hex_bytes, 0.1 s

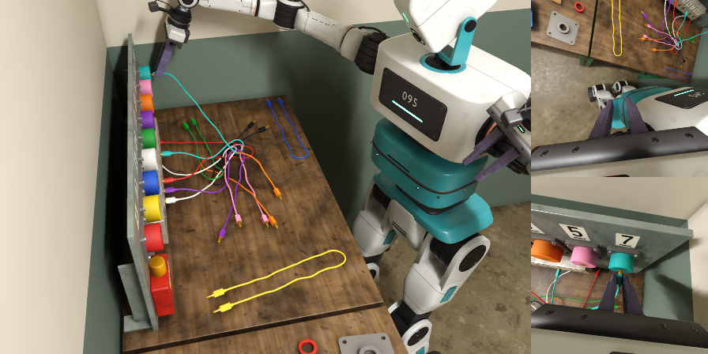R -339 739 1373, -44 89 -11, -22 1 98, 14. L 424 613 743, -23 91 34, -48 -41 78, 28. Base. Camera 953, 0 65 76, 100 0 0

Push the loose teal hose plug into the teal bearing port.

83A80081C800800800FF1800800800800800800C68800800800
